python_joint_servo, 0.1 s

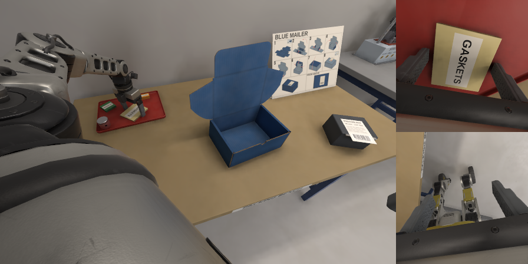R joints 101 44 -77 125 109 -102 84, 321 -139 312, -1 0 -100, -1 -100 0, 91. L joints 70 77 -111 48 117 -58 -21, 316 670 17, 0 0 -100, 27 -96 0, 99. Torso joints 472. Base. Head 43 49. Camera 97 53 522, 48 45 -75, 68 -73 0
right.servo_j([1.768, 0.771, -1.346, 2.178, 1.906, -1.782, 1.469])
right.gripper.move(0.091)
left.servo_j([1.225, 1.350, -1.938, 0.836, 2.037, -1.013, -0.367])
left.gripper.move(0.099)
torso.move(0.472)
base.move(0.000, 0.000, 0.000)
head.move(0.746, 0.851)

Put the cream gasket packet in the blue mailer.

left.gripper.move(0.073)
head.move(0.745, 0.851)
